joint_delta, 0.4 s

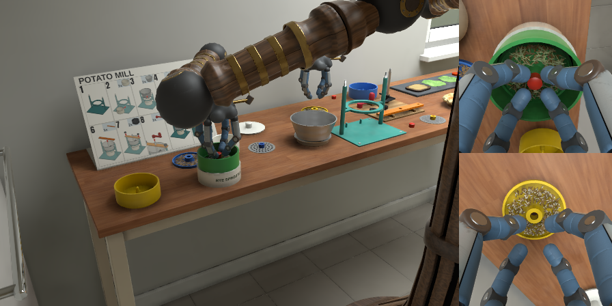R joints 58 78 -99 94 77 -82 -51, 696 -364 87, 0 0 -100, 0 100 0, 39, tips 0 -29 179, 29 0 179, 0 29 179, -29 0 179. L joints 67 71 -100 119 68 -90 77, 563 299 94, 0 0 -100, -92 -39 0, 26, tips 0 23 179, 23 0 179, 0 -22 178, -23 0 179. Torso joints 441. Base. Camera -348 1081 642, 67 -61 -42, -69 -73 -4

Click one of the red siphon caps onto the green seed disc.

R500500500500500500500499t500500499i500500499m500500500r500500500 L501496495496493504497487t500492500i493500500m500507501r508500500 B500500500
